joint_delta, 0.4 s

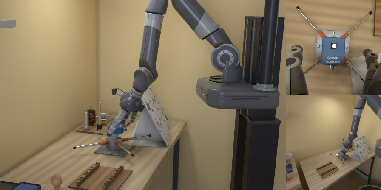R joints 16 35 9 139 34 -27 80, 516 -91 119, 44 -17 -88, -36 -93 0, 152, tips 0 -92 176, 30 124 157, 0 90 178, -30 124 157. Torso joints 788. Base. Camera 547 1617 656, -8 -97 -22, -100 8 2

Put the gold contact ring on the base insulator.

R458426450484528605426500t500499499i500500500m500501500r500500500 B500500500
